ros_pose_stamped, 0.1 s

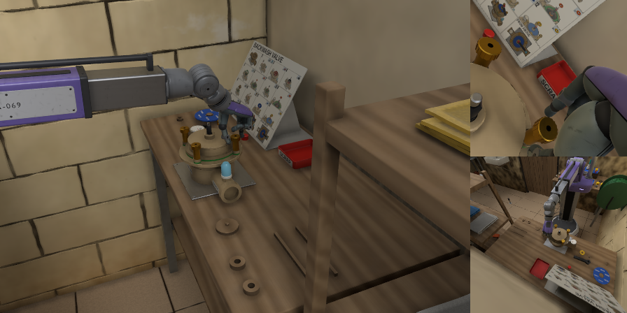R 778 -87 146, 0 -1 -100, 99 15 0, 20, tips 14 21 122, 15 75 123, 6 36 85, -9 31 76, -18 32 68. Base. Camera 180 -1006 694, 47 73 -49, 83 -56 -4
pose: {position: {x: 0.7779, y: -0.0870, z: 0.1461}, orientation: {x: 0.650, y: 0.760, z: -0.003, w: 0.002}}
gripper: {position: 0.0196}
thumb: {thumb_x: 0.0144, thumb_y: 0.0208, thumb_z: 0.1219}
index: {index_x: 0.0153, index_y: 0.0749, index_z: 0.1233}
middle: {middle_x: 0.0060, middle_y: 0.0359, middle_z: 0.0854}
ring: {ring_x: -0.0086, ring_y: 0.0308, ring_z: 0.0763}
little: {little_x: -0.0181, little_y: 0.0317, little_z: 0.0681}
base: {forward: 0.0000, left: 0.0000, turn_left: 0.000}

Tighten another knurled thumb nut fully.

pose: {position: {x: 0.7776, y: -0.0875, z: 0.1461}, orientation: {x: 0.630, y: 0.777, z: 0.000, w: 0.000}}
gripper: {position: 0.0191}
thumb: {thumb_x: 0.0147, thumb_y: 0.0210, thumb_z: 0.1219}
index: {index_x: 0.0151, index_y: 0.0746, index_z: 0.1234}
middle: {middle_x: 0.0061, middle_y: 0.0364, middle_z: 0.0863}
ring: {ring_x: -0.0088, ring_y: 0.0312, ring_z: 0.0779}
little: {little_x: -0.0181, little_y: 0.0327, little_z: 0.0701}
